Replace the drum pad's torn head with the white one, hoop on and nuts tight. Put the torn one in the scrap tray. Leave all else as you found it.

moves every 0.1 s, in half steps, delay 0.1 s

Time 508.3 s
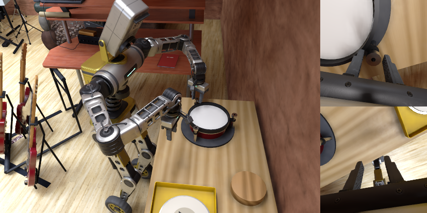C541 R507712442499600500457500410044e453664394 L547740534500600500419500559040e531685605

L500500500500388500500
L500500500500388500500e500500500
L500500500500390500500
L500500500500388500500
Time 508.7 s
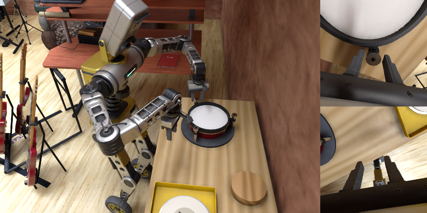C541 R507712442499600500457500410044e453664394 L547741534500600500402500482040e530686605

L500500500500388500500
L500500500502388501500
L500500500500390500500
L500500500500390500500
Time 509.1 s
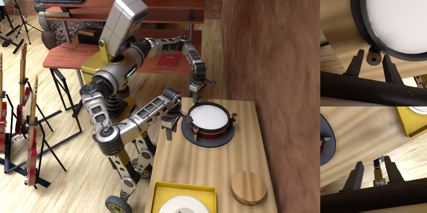C541 R507712442499600500457500410044e453664394 L547740534500600500446500416040e530687605

L500500500500388500500e500500500
L500500500500388500500
L500500500500388500500
L500500500500388500500
